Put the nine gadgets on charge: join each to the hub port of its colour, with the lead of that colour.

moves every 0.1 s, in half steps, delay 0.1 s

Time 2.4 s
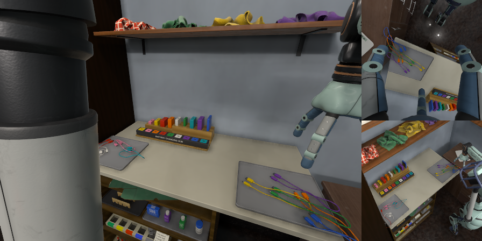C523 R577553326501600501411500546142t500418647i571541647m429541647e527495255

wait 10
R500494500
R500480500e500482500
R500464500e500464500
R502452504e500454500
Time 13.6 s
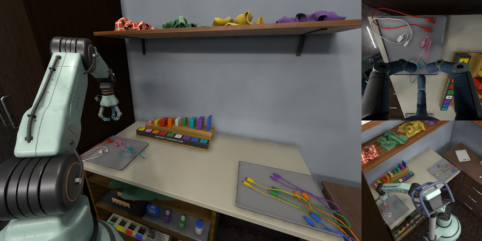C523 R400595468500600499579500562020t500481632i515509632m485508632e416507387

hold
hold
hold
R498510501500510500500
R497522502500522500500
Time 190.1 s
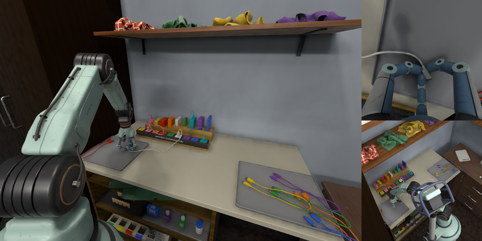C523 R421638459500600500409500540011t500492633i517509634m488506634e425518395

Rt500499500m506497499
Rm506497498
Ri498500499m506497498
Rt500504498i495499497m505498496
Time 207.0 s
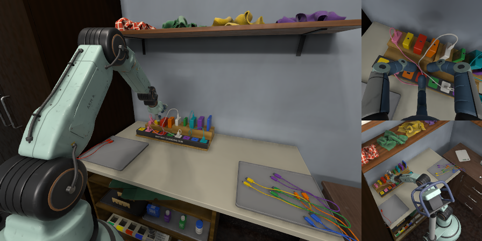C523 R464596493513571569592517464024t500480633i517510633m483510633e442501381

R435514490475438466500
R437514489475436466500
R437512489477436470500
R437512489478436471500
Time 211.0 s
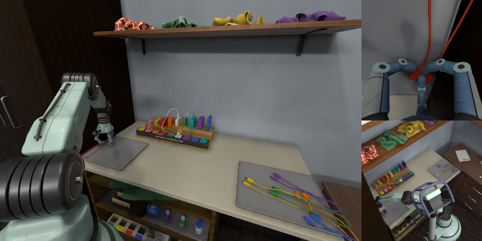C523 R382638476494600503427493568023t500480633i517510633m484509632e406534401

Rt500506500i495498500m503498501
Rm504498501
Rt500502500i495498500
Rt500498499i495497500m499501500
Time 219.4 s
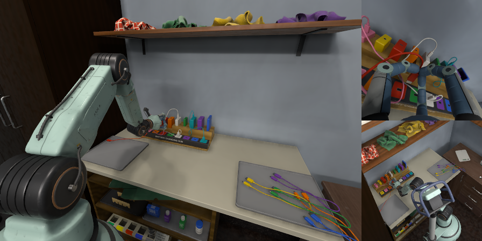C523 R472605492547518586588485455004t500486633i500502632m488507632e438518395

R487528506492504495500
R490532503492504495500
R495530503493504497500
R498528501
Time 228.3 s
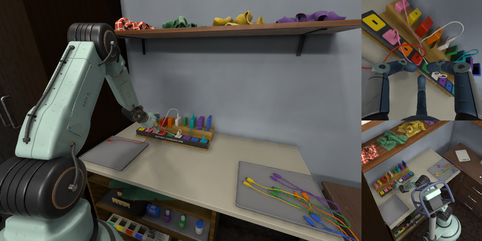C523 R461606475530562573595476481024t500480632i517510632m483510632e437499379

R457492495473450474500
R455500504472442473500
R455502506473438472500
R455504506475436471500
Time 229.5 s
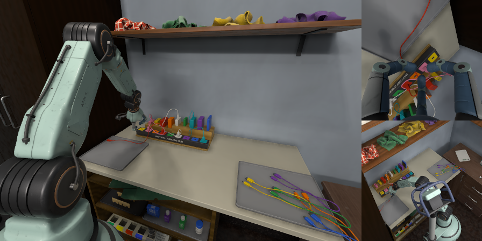C523 R430607477489587547501452588024t500480632i517510632m483510632e434498379

R457504507489428478500
R457504507491430477500
R456506508492430479500
R456504508492430479500
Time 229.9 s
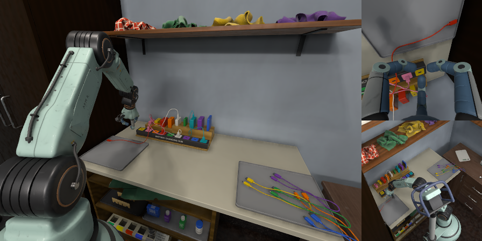C523 R421608478483593533447464577024t500480632i517510632m483510632e431503384

R456504508492428479500
R457506507492428479500
R456506508493430481500
R456504508493430481500
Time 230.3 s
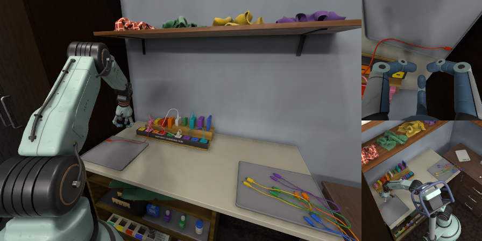C523 R411610480485597518410479538024t500480632i517510632m483510632e426510390

R453506507491432482500
R451512508491436482500
R451518508492444484500
R450522507493452488500
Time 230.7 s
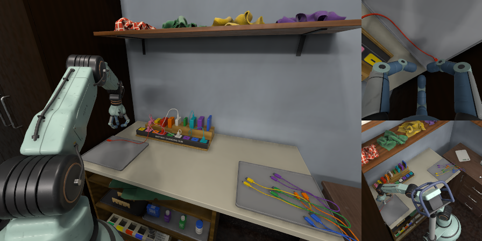C523 R401612481494600506401494490024t500480632i517510632m483510632e418519396

R454526505495462491500
R459528506496472493500
R465528505498482497500
R472526503499490498500
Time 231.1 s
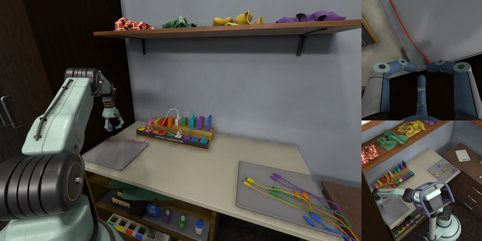C523 R391617482500600500407500464024t500480632i517510632m483510632e411530400

R479520504
R488514503
R494506501
hold
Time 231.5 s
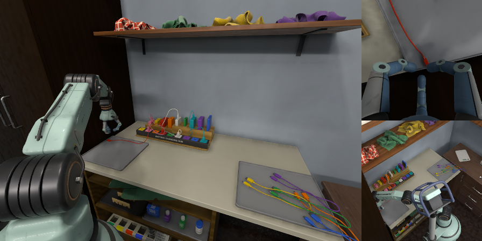C523 R388621483500600500408500462024t500480632i517510632m483510632e408535402

hold
R500500500500498500500
hold
hold
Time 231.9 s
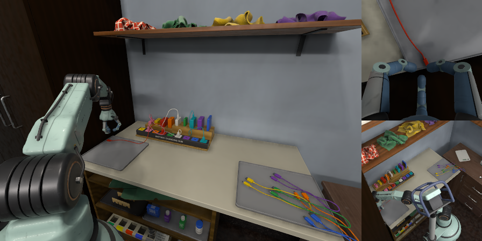C523 R387621483500600500408500461024t500480632i517510632m483510632e408535402

R499516498501504502500
R497534499502508503500
R497552502501510506500
R495562503501510506500
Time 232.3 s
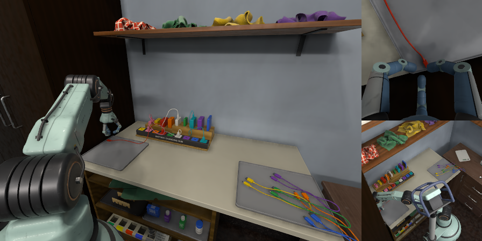C523 R387626483498600501407499464024t500480632i517510632m483510632e408536402

R496556500503508505500
R497540499502506503500
R500524500
R501516502
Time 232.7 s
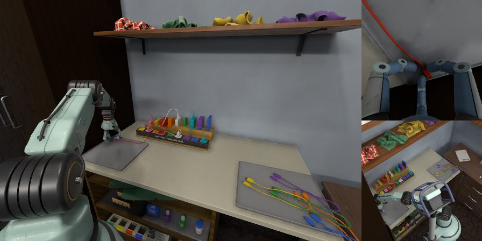C523 R386637483495600502405496470024t500480632i517510632m483510632e408541404

hold
hold
hold
hold
R500502500
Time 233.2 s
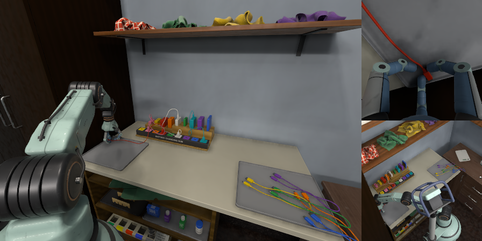C523 R386638483495600502405496470024t500480632i517510632m483510632e408543404

R500506500
R500508500
R500500500
hold
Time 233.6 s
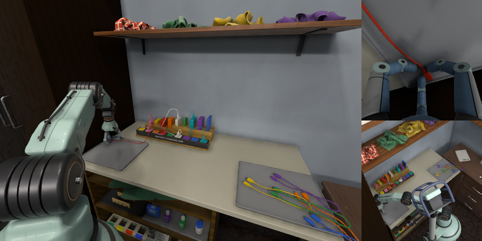C523 R386638483495600502405496470023t500480632i517510632m483510632e408543404

hold
hold
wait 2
R499500498t500505500i496498500m504498500
hold
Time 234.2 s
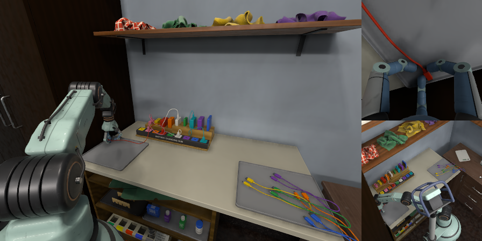C523 R386638483495600502405496470023t500480632i517510632m483510632e408543404

Rt500505500i496498500m504498500
Rt500504500i496497500m504498500
Rt500503500i501500500m500501500
Rt500504501i501500500m500501500
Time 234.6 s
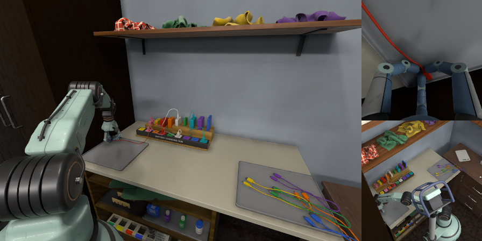C523 R386638483495600502405496470014t500487632i513507633m486508633e408542404

Rt500504501
Rt500504500
Rt500505500
Rt500505500
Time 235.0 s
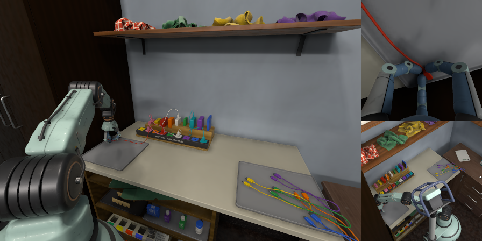C523 R386638483495600502405496470012t500491633i515508633m486509633e408542404

Rt500505500
hold
Rt500502498i496498498m504497498
Rt500503497i493497497m506496497
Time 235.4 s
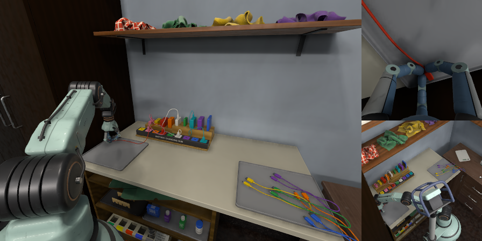C523 R386638483495600502405496470009t500496633i515508633m486509633e408542404

R500500500i494497497
R500496500
R500492500t500503498i494497497
R500486500t500504497i494497496m504498497
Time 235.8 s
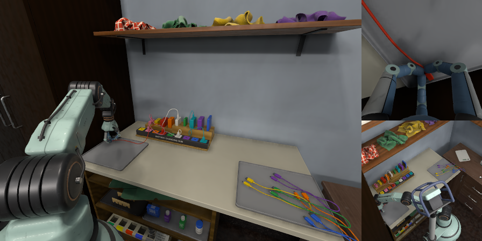C523 R386638483495600502405496470004t500497632i513507632m489506631e408542404

R500480500i493496496
R500472500t500503498i495497497m503499498
R500466500m502499499
R500462500
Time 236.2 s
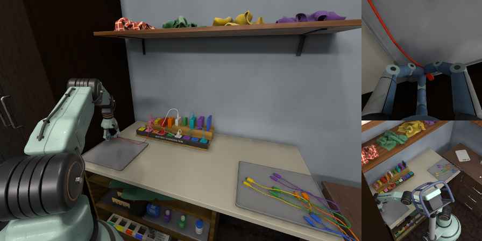C523 R386633483495600502405496470003t500497632i512507632m490506631e408539403

R500464500
R500472500
R498482501
hold
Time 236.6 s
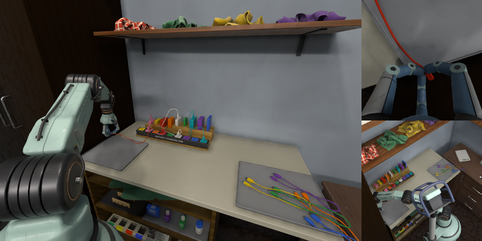C523 R386626483495600502405496470004t500497632i512507632m490506631e409535402

hold
hold
R502496499501504502500
R502490499502510503500
R500484500501516506500
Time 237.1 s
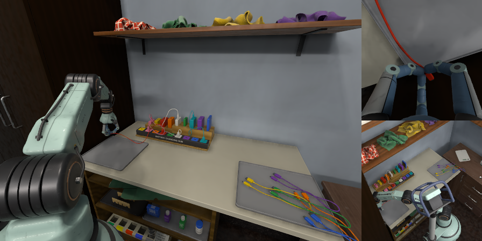C523 R386625483494600502405495471004t500497632i512507632m490506631e409535402

R501478502502524508500
R503472501502532511500
R502466499504538514500
R502460499503544517500
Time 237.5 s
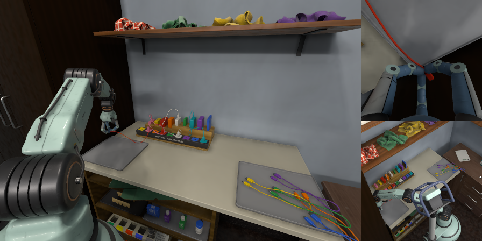C523 R386620483489599505401490488004t500497632i512507632m490506631e411529400

R503456498502552520500
R507456500504556521500
R513456502502558522500
R518460503500558523500
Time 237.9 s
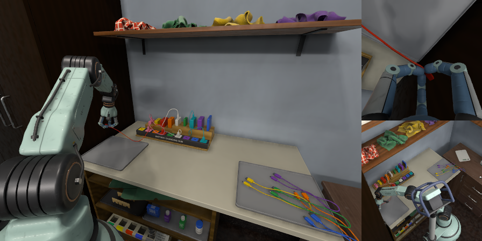C523 R387611483479597514406476524004t500497632i512507632m490506631e415519395

R523464503499558522500
R530468503499558522500
R535472504497558523500
R541476506497556523500
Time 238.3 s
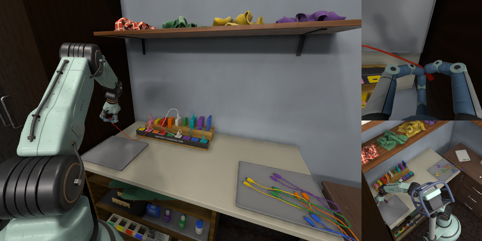C523 R391603484471592526431461562004t500497632i512507632m490506631e420510390

R545478508497558523500
R545480508497558523500
R545480508497556523500
R546480507497556523500
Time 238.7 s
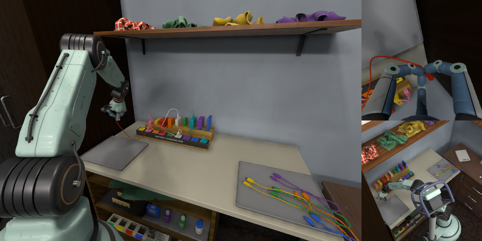C523 R401598486469588537472454584004t500497632i512507632m490506631e425504385

R546480507498558524500
R546482507498558524500
R546482507500556523500
R548482510501556525500
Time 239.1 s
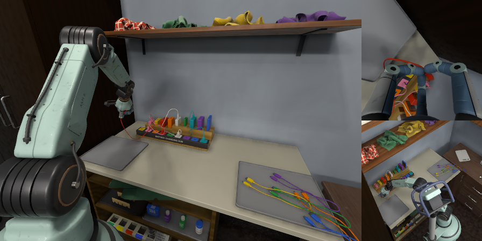C523 R411594488472583549518455587004t500497632i512507632m490506631e429500382

R545484513502554527500
R544490515500554528500
R545492517500556528500
R546494519502556527500
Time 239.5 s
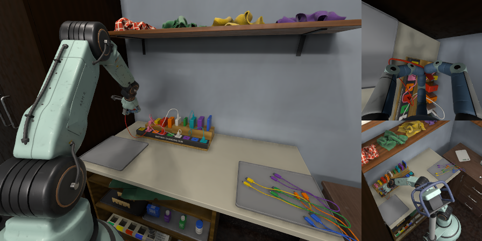C523 R422590491478577560561463570004t500497632i512507632m490506631e432498379

R546496521505554527500
R545498524506554529500
R546500526504554530500
R547502528507554531500
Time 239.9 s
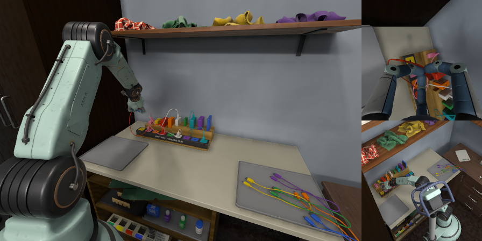C523 R432589496489572569591479537003t500497632i512507632m490506631e434498379

R545502529509554530500
R546502526510552532500
R547502528512552532500
R545502529512550532500
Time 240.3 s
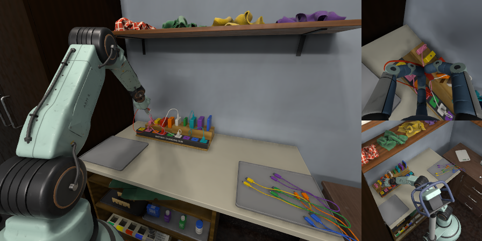C523 R443589502501566575600502497003t500497632i512507632m490506631e435501382

R545502529515548533500
R545502529519548535500
R545502531522546536500
R542504535525544534500
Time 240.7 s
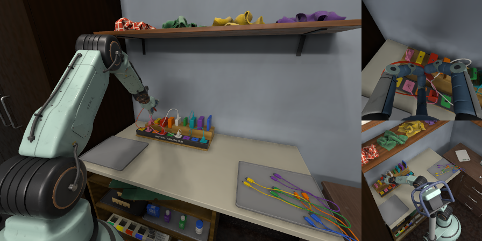C523 R453590508513560579588529463003t500497632i512507632m490506631e437506386

R539506537525542534500
R537508541524540532500
R533510543525536529500
R527512540524530528500
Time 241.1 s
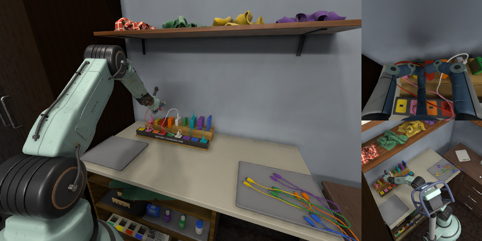C523 R463590516525550583562557447003t500497632i512507632m490506631e438513392

R520510537522524524500
R515508533518520517500
R512508528515514514500
R508506521512510509500
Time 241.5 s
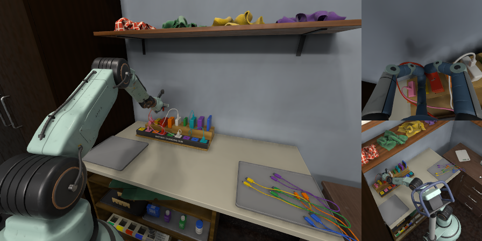C523 R468592525533542585540575447003t500497632i512507632m490506631e438522397

R507504515509506506500
hold
hold
hold
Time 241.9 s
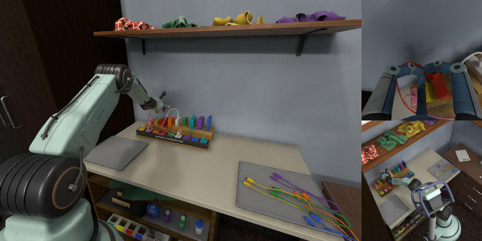C523 R469593528534539586533580451003t500497632i512507632m490506631e439527399

R500500500500502500500
hold
hold
R500508500499502498500
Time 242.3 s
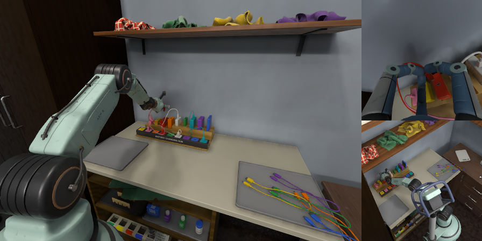C523 R469593528535539585532581450003t500497632i512507632m490506631e438527399

R500518500500506496500
R498530501500510496500
R498536501499512494500
R498530501497512495500
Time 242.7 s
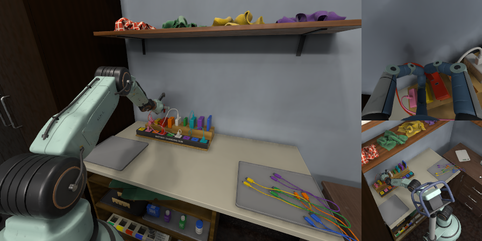C523 R469597528539538584532580449003t500497632i512507632m490506631e437530401

R500524500495508496500
hold
R500504500
R500500500500502500500
